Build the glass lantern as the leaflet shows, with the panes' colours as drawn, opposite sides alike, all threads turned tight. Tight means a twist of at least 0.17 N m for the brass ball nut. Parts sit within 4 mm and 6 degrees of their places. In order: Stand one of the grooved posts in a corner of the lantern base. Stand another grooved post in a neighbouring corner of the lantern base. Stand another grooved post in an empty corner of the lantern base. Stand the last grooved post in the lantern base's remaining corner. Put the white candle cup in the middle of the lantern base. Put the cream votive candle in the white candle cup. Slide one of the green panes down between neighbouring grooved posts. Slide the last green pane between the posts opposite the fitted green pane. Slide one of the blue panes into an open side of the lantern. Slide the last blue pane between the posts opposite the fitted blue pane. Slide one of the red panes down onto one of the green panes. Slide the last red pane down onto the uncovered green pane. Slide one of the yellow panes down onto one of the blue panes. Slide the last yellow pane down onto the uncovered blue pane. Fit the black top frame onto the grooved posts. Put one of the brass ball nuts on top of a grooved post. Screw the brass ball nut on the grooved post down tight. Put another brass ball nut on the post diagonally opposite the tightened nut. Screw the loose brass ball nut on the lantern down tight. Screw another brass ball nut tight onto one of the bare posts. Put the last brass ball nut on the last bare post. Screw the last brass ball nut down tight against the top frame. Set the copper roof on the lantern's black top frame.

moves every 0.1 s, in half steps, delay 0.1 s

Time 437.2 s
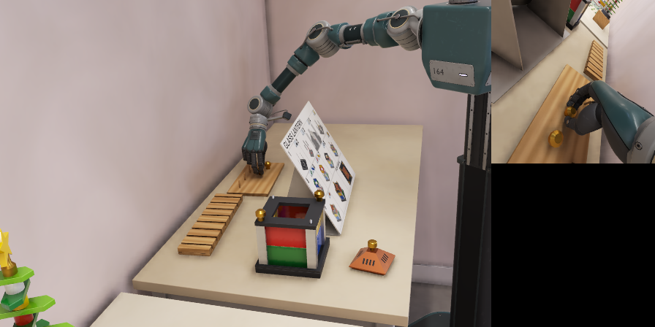C521 R495670677500600500472500404018t515530624i524562626m507562625r490540563l479539557e558565698

Rr500500497
Rr500500497l500500498
R503496499
R504482497m500493497r500501497l500500498
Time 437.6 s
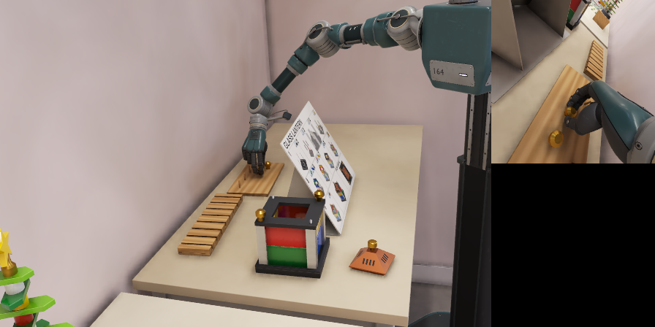C521 R495670677500600500472500404017t515529624i524562625m506562625r491540560l479539554e558565698

R505462496
R504440484500496500500
R506424467500492500500r499501499l500501499
R507410443500482500500
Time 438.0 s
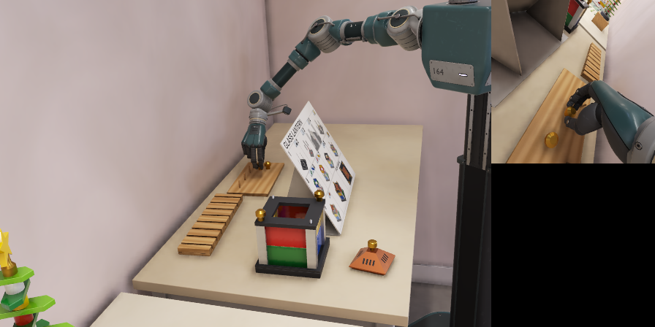C521 R496661674500600500473500404018t515529624i523562625m506562625r491541557l479539552e562558702

R509404423500472500500
R510404408500464500500t501516495r500502499l500501499
R510406404500458500500
R509408401500452500500
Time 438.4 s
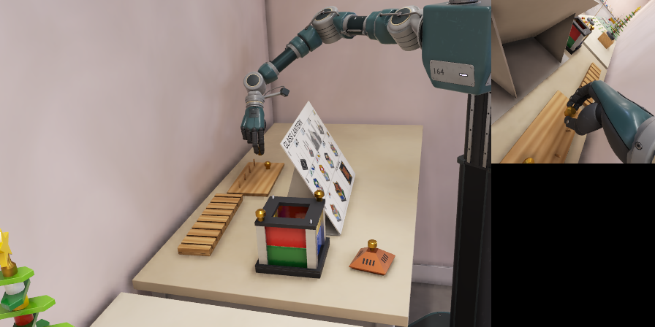C521 R497641658500600500495500400017t515529624i523562625m506562625r490542556l478541551e563554703

R510410399500448500500
R510412399500448500500
R510412399500448500500
R511412397501448498500
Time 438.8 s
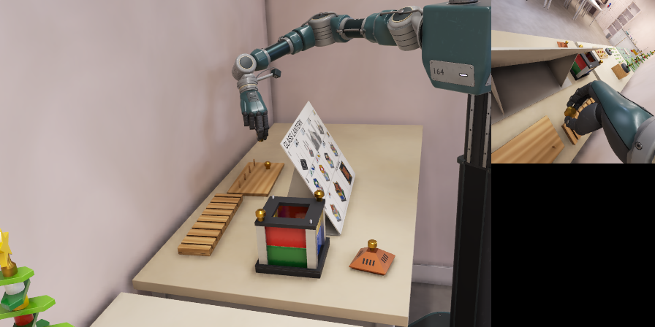C521 R498625639499600500527501404017t515530624i523562625m506562625r490543556l478541551e558558699

R511412397501446498500
R510412399500446500500
R512412400500448500500
R512412400500448500500
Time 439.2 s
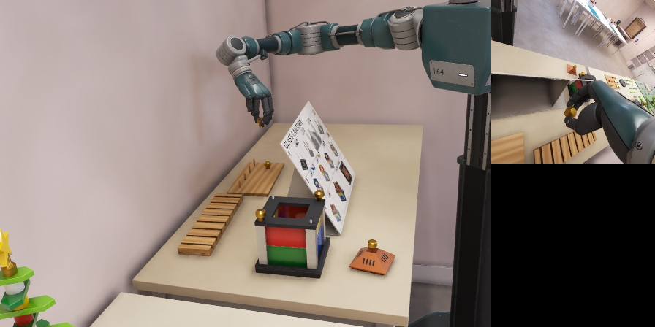C521 R499604615499600500566501425017t515530624i523562625m506562625r490543556l478541551e540564679

R512412400500448500500e434484384
R513412398500448500500e441462379
R513414398500448500500
R511420406500452500500
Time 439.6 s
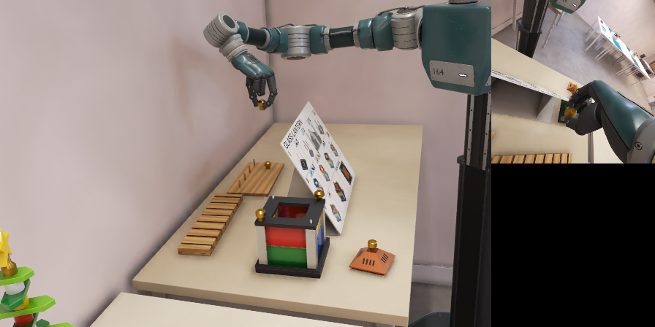C521 R501585593500600500590500456017t515530624i523562625m506562625r490543556l478541551e528557654

R511432415500458500500
R510450429502466501500e497392419
R510472438502472501500e504408423
R506496445499476502500e506448429
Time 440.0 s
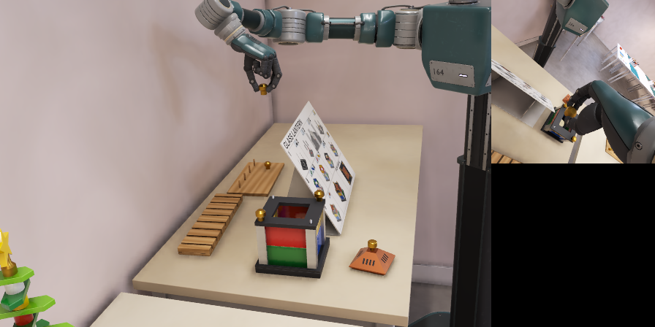C521 R502573577500600500598500481017t515530624i523562625m506562625r490543556l478541551e526543639

R505518451499476502500e503484434
R504540457500476500500e502502440
R507558461500472500500e501516442
R506574467500468500500e502528445
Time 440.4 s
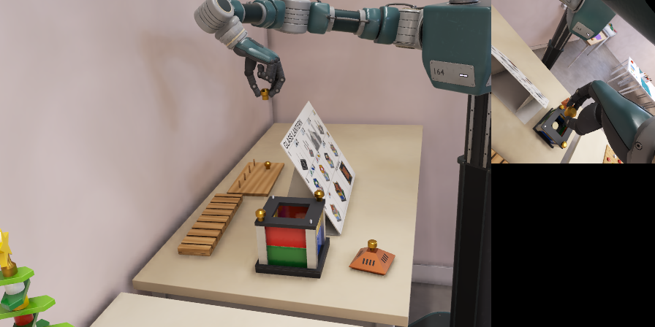C521 R503578566500600500600500502017t515530624i523562625m506562625r490543556l478541551e527537623

R508588472499464502500e500538448
R507604479499460502500e501548451
R505620482500456500500e505560446
R505626487500458500500e508562450
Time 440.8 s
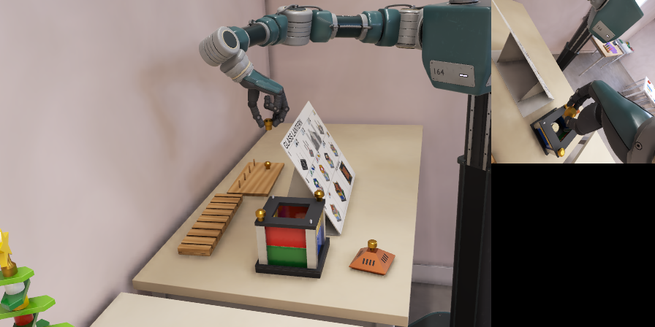C521 R503598560500600500596500530017t515530624i523562625m506562625r490543556l478541551e528547612

R506626489499464502500
R505612496499476502500
R504594497499488502500
R503566499501494503500
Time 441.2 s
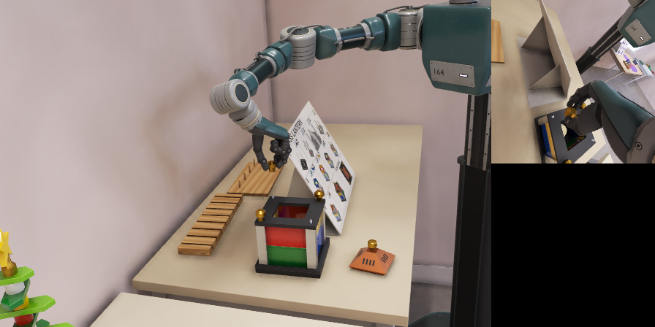C521 R503624558500600500586500550017t515530624i523562625m506562625r490543556l478541551e529559606

R504544500
R504522500500498500500e507510483
hold
hold
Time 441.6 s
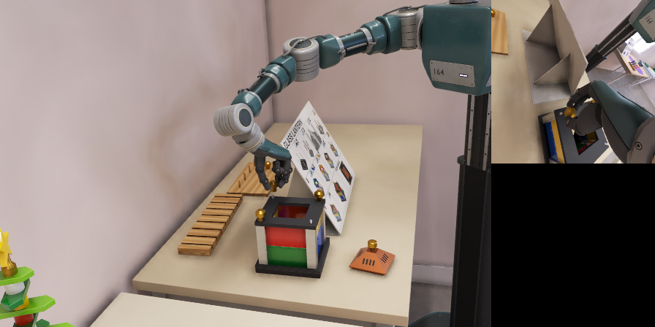C521 R503633558500600500585500552017t515530624i523562625m506562625r490543556l478541551e530563604

R504498500
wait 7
R505498503
hold
hold
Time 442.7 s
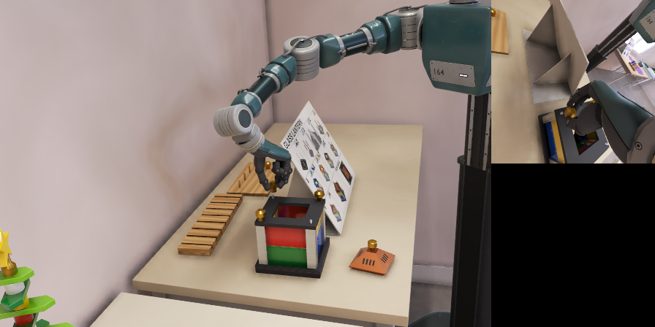C521 R503633559500600500585500552017t515530624i523562625m506562625r490543556l478541551e530562604

hold
R504506505
R503514511
R502516510
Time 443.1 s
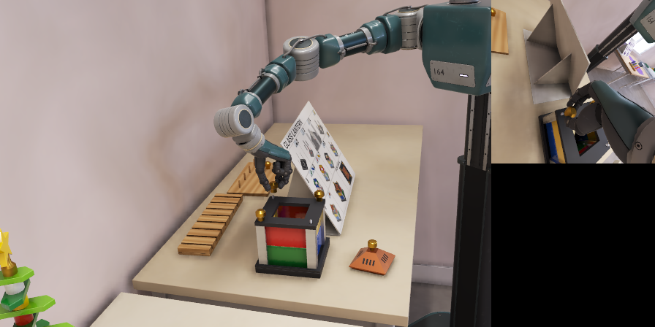C521 R504634559500600500585500552017t515530624i523562625m506562625r490543556l478541551e530562604

R503512504
R505510498
R505510498
hold
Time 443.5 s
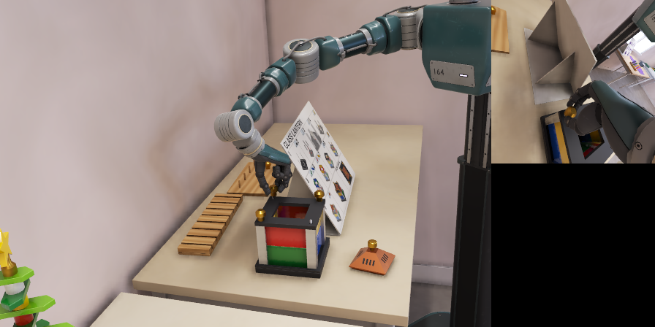C521 R503637560500600500585500552017t515530624i524562625m506562625r490543556l478541551e530564605

hold
R504502500
R504500500
R506500501
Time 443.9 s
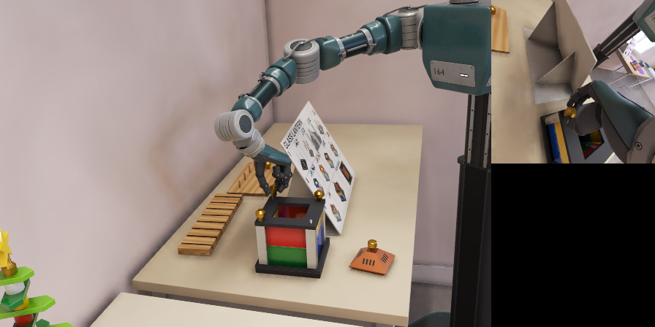C521 R503636560500600500585500552017t515530624i524562625m506562625r490543556l478541551e530564605

hold
R507500499
R508500497
R505500498
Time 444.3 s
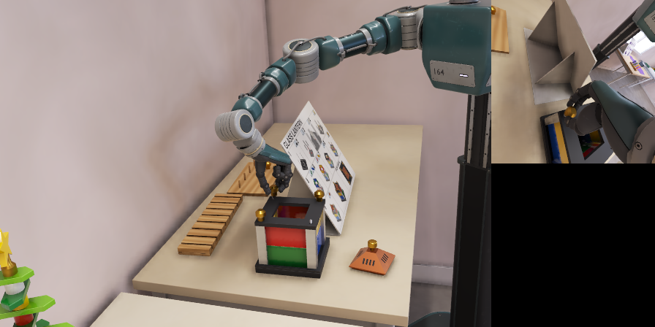C521 R504636560500600500585500552017t515530624i523562625m506562625r490543556l478541551e530564605

R503500499
R498500499
R497500501
R499500502
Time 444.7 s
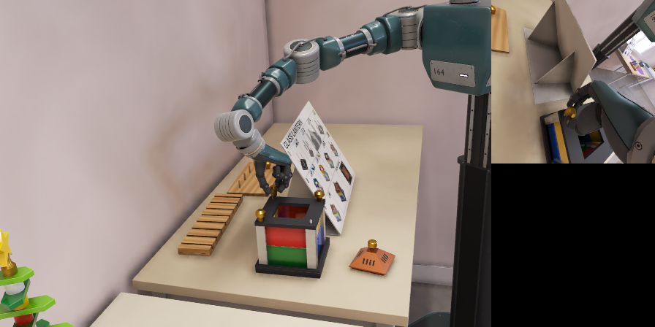C521 R503636560500600500585500553017t514530624i523562625m506562625r490543556l478541551e530565604

R500500504
hold
R505498503
R508498502
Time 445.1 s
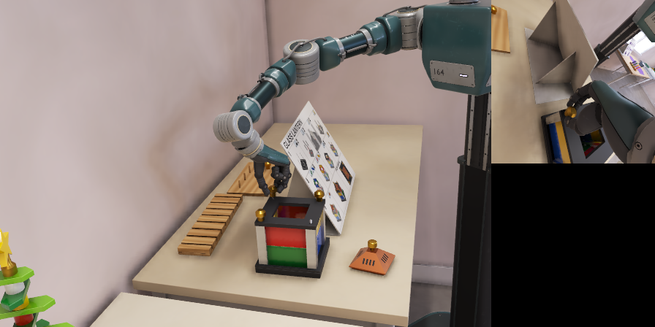C521 R503637560500600500585500552017t514529624i523562625m506562625r490543556l478541551e530565605

R509498500
R507500499
R507502499
hold
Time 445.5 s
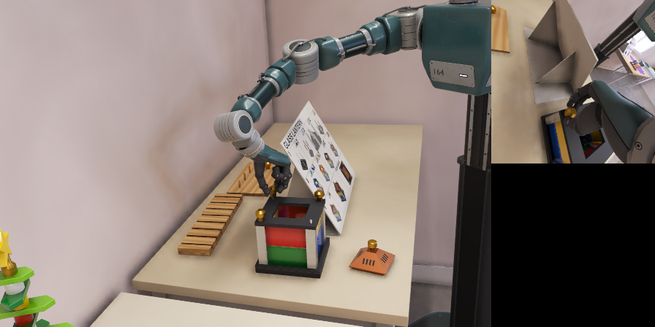C521 R503637560500600500585500552017t514529624i523561625m506562625r490543556l478541551e530565605

hold
R506498501i499493498m501495498l500501500
hold
R506498501500508500500
R506500501500544500500
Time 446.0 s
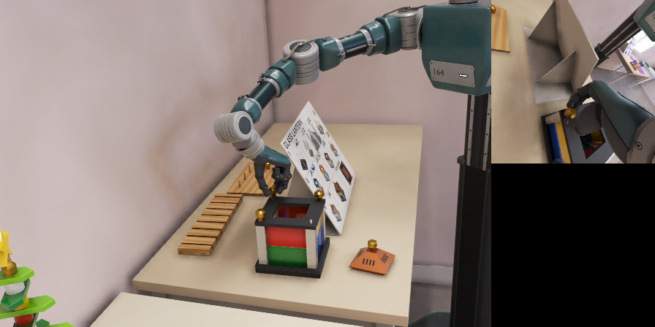C521 R503637560500600500586500551018t514528624i524561625m507561625r490543556l478542551e530565605

R508500502498578499500e488508545
R507500504498562499500
hold
hold
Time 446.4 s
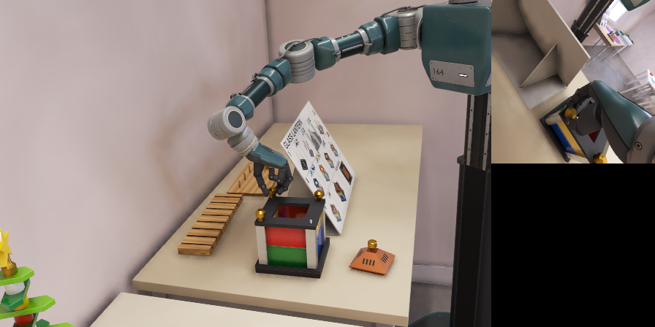C521 R503638560500600499599500515018t512528624i524560625m507562625r490543556l478542551e528566612

hold
R506496501t505517495m499494498
R506492501
hold
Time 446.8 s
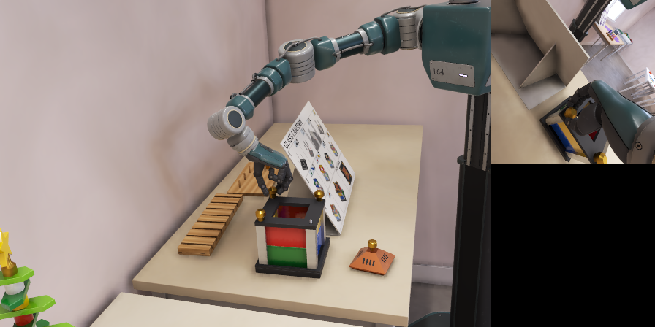C521 R503637560500600500599500515018t513528624i524560625m506562625r490543556l478542551e528565613

hold
Rt506517495
hold
hold
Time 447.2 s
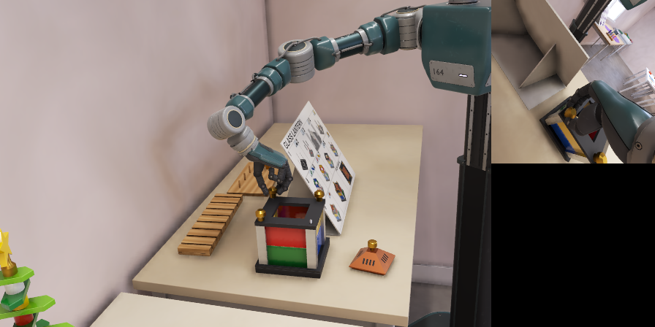C521 R503637560500600500599500515018t514528624i524560625m506561625r490543556l478542551e528565613

R506496501500530500500t505524492i498491497m500492496
R504498500501560498500t505525492
R504498500501576498500i498490497e491502561
R504498500500578500500
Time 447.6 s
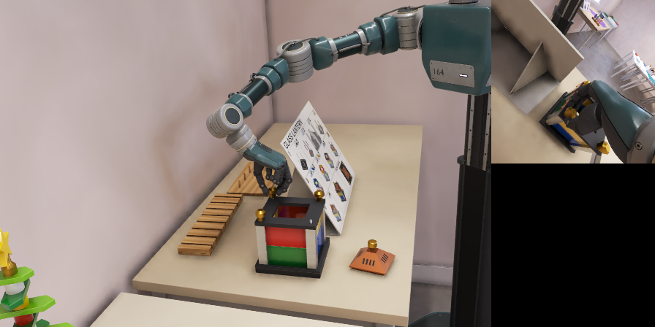C521 R503638560500600500598500480017t514529624i523560625m506561625r490543556l478542551e527566621

R504498500500554500500
hold
hold
hold
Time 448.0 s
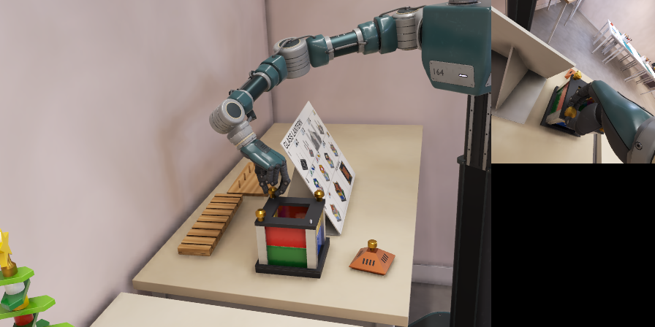C521 R503638560500600500591500458017t514529624i523561626m507562625r490543556l478542551e526566628

R504498500500536500500
R504500500500574500500e501494575
R504498502498588499500
R502498501500590500500e507482581
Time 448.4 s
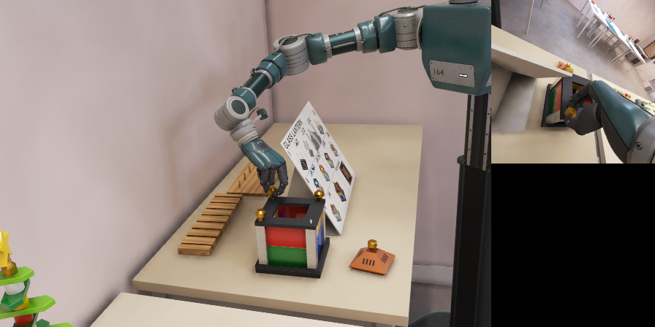C521 R503638560500600500566500425017t514530624i523561626m507562625r490543556l478542551e526564641

R503498499500590500500t506523492i498488496m499490496
R504498500498584499500e506468553
R504498500497554501500
hold
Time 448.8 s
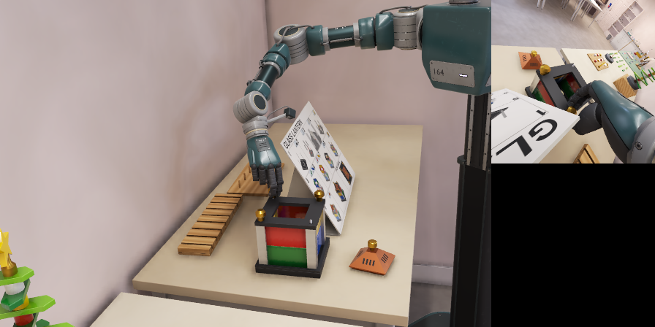C521 R503638560501600500519500402017t515530624i523561626m506562625r490543556l478542551e527560651

hold
R504498500500500500500
Rt504517495i499491497m500492498
R502498501500502500500t501506499i500497499m500497499
R500498500502498501500t500499500i500501500m500501500
R500498500502464501500t500499500i499501500e499534481
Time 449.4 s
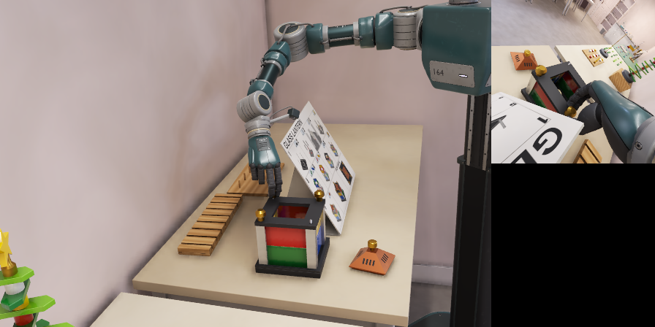C521 R503638560500600500515500401018t515529624i524562626m506563626r490543556l478542551e528558652

R500500500502424501500t500498500i499501500m500501500
R502502501500402500500t500498500i499501500m500502500
R503500499500396500500t500495500i500505499m500505499r500499501l500499501
R504498500500394500500t500497500i500505499m500506499r500499502l500500503e496512387
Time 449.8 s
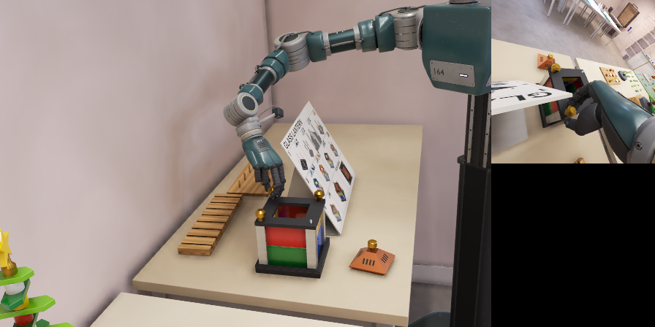C521 R502638560500600500565500424024t515527624i523566626m506566626r490543556l478542551e526567639

R505498498500392500500t500503500i500498499m501498500r500498510l501497508
R505496498501392503500t500506500i500499500r500498509
R505498498501392503500t500506500i500501500e517500378
R505498498501392503500t500505500i500502500m500495500
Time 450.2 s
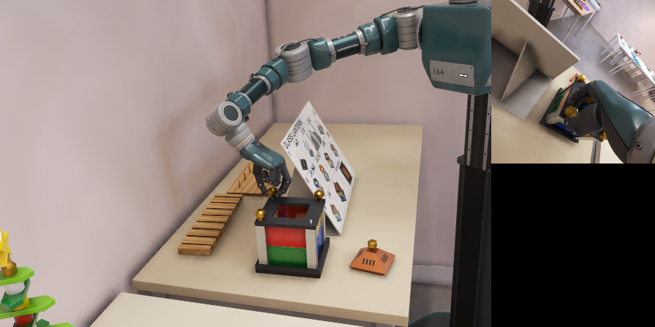C521 R503638560500600499598499482024t515528624i523567625m507566625r490540564l479539558e527568621

R505496498503394504500t500502500i500499500m500499500
R504496500504426502500t501510497i500494499m499496498r500500499l500501499
Rt501520493i499490497m499493496r500500497l501500497
R504498502502494501500t501523491i499490497m499490495l501500497
